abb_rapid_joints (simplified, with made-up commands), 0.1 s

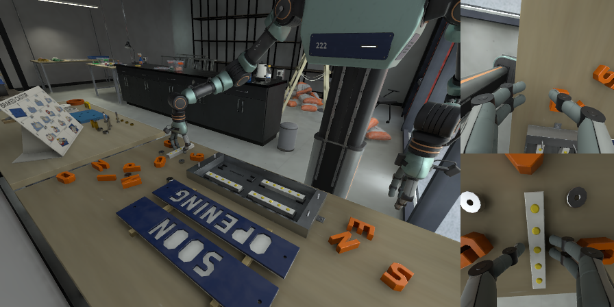R joints -1 43 69 44 -73 67, 381 -564 19, 1 -4 -100, 15 -99 4, 38, tips 0 -28 145, 12 27 147, -12 27 147. L joints -39 16 136 12 -96 -155, 212 269 105, 0 0 -100, 97 23 0, 36, tips 0 27 145, 12 -26 147, -12 -26 147. Torso joints 906. Base. Camera 880 238 479, -65 -61 -46, -69 72 3
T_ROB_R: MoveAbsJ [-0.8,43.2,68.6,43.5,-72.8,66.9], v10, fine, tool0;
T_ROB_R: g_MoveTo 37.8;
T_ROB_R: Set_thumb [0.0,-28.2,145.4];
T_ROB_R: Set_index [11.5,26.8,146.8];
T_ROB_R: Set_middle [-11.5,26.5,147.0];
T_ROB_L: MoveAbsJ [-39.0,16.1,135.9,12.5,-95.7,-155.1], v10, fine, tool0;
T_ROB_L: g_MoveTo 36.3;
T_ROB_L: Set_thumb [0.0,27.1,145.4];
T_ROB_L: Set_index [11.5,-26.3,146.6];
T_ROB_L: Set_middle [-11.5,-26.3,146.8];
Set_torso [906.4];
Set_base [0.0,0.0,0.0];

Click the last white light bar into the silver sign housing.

T_ROB_R: MoveAbsJ [-0.9,43.4,68.7,43.7,-72.8,67.0], v10, fine, tool0;
T_ROB_R: g_MoveTo 27.6;
T_ROB_R: Set_thumb [0.0,-23.9,145.4];
T_ROB_R: Set_index [11.5,21.5,146.0];
T_ROB_R: Set_middle [-11.5,21.3,146.1];
T_ROB_L: g_MoveTo 36.0;
T_ROB_L: Set_index [11.5,-26.2,146.7];
T_ROB_L: Set_middle [-11.5,-25.9,146.9];
